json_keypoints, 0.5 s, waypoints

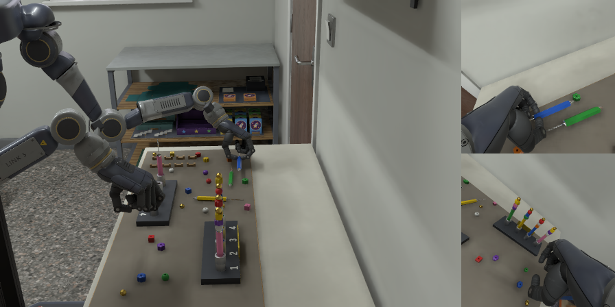R 423 -318 920, 0 0 -100, 100 1 0, 14, tips 17 26 106, 17 68 108, 7 44 74, -10 40 66, -21 39 59. L 645 227 794, 2 -38 -93, -100 2 -3, 1, tips 18 -34 106, 18 -57 108, 6 -44 67, -10 -40 60, -21 -40 54. Base. Camera 631 -1271 1462, -1 92 -39, 100 0 -3
{"right": {"points": [423.4, -317.8, 1040.3, 406.3, -317.8, 920.3, 440.7, -317.5, 920.3], "thumb": [17.5, 26.4, 106.4], "index": [17.2, 68.0, 108.0], "middle": [6.5, 43.6, 73.8], "ring": [-9.9, 40.1, 65.8], "little": [-21.4, 38.8, 59.2]}, "left": {"points": [643.4, 273.0, 904.7, 634.6, 227.6, 793.4, 655.9, 227.2, 794.0], "thumb": [18.0, -34.0, 106.1], "index": [18.4, -57.1, 108.0], "middle": [6.3, -43.6, 66.8], "ring": [-9.6, -40.4, 59.7], "little": [-21.3, -40.2, 54.0]}, "base": [0.0, 0.0, 0.000]}

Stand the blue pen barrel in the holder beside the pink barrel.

{"right": {"points": [423.2, -318.1, 1040.2, 406.2, -318.1, 920.2, 440.5, -317.8, 920.3], "thumb": [17.5, 26.5, 106.4], "middle": [6.5, 43.7, 73.4], "ring": [-9.9, 40.0, 65.8], "little": [-21.1, 38.8, 59.2]}, "left": {"points": [588.4, 207.9, 949.9, 592.9, 192.2, 830.6, 612.5, 188.3, 833.6], "thumb": [18.8, -38.9, 103.4], "index": [19.7, -51.9, 105.9], "middle": [6.3, -44.3, 64.5], "ring": [-10.6, -42.6, 57.2], "little": [-21.3, -40.9, 51.8]}, "base": [-0.2, 0.2, 0.000]}
